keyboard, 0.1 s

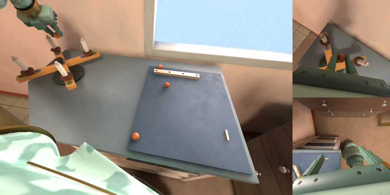R 455 176 -11, 0 100 0, 5 0 -100, 110. L -420 239 566, -6 87 49, 99 -2 15, 25. Base. Head 30 52. Camera 433, 0 79 62, 100 0 0

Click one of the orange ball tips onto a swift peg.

L> a21 r2 w6 q2 x12
